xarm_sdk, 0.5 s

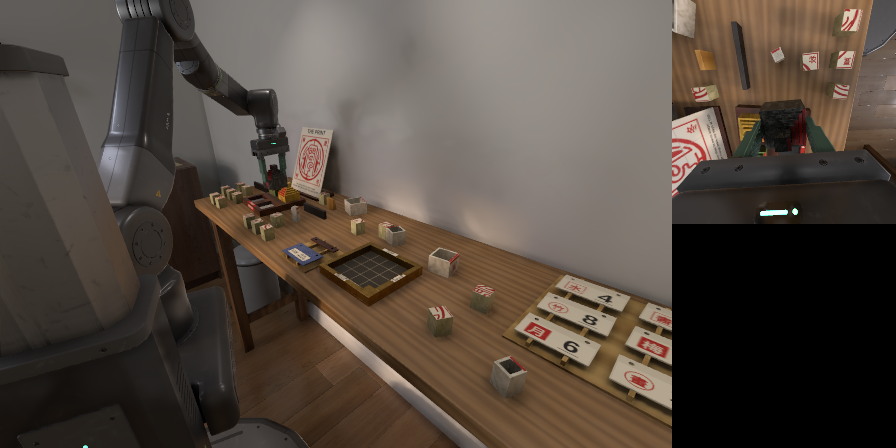R 523 -334 134, -1 0 -100, -35 94 0, 58. Base. Camera -484 -179 396, 86 -31 -41, -36 -93 -6
arm.set_servo_cartesian([523.3, -334.0, 133.7, 179.7, -0.3, -159.4])
arm.set_gripper_position(447)
base.move(0.0, 0.0, 0.0)

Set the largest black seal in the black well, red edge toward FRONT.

arm.set_servo_cartesian([636.2, -291.4, 99.5, 179.7, -0.1, -166.3])
arm.set_gripper_position(370)
base.move(0.2, 0.2, 0.0)
